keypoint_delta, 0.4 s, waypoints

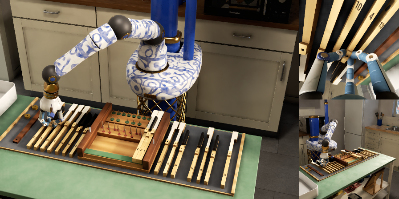R -416 1157 1564, -14 99 4, -95 -15 28, 6, tips 0 -16 145, 6 7 142, -5 7 142. Base. Camera 1197, 0 55 83, 100 -1 0

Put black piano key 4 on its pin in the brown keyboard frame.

R502473500504502498495500501t500525485i480485483m519485483 B500500500
